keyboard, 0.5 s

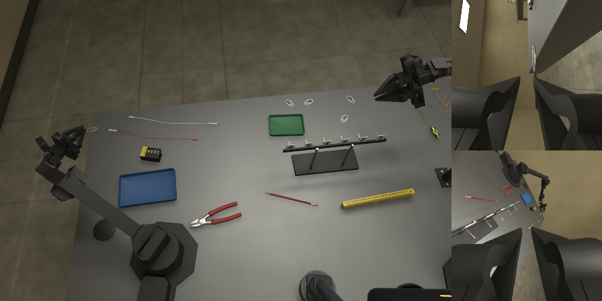R 372 782 590, -91 40 -14, -42 -81 41, 12. L -635 1083 713, 45 7 89, -6 100 -4, 18. Camera 1094, -6 87 48, 100 7 0

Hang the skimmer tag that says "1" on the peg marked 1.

L> d13 f7 s10 e4 l1 x1
